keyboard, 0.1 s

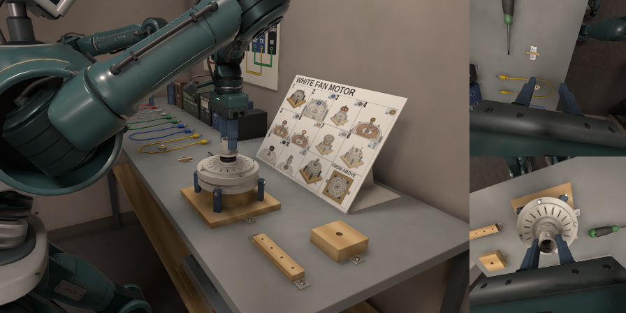R -15 274 802, 0 100 1, -44 0 90, 31. L -227 235 1078, -1 100 0, -91 -1 -42, 46. Base. Camera 436, 0 36 93, 100 0 0

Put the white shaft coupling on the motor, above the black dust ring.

R> f1 e13 x31
